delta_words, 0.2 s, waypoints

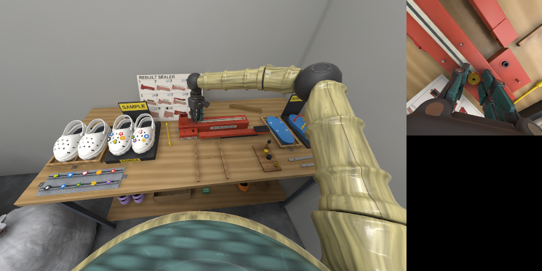R -39 525 674, 0 100 1, -78 1 -63, 30. Base. Camera 610, 0 71 70, 100 0 0

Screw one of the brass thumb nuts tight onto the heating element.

R up 1 cw 16 close 14 B500500500
